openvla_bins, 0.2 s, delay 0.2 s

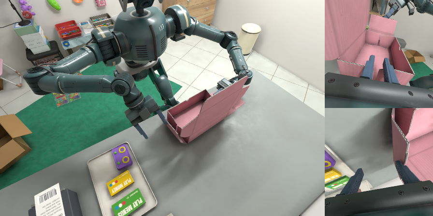R -29 78 617, 47 75 48, 81 -58 12, 80. L 245 -35 764, -80 57 -18, -57 -64 51, 22. Base. Camera 661, -2 -61 -79

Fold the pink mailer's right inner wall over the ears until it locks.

142 121 130 124 124 131 185 128 128 128 128 128 128 57 128 128 128
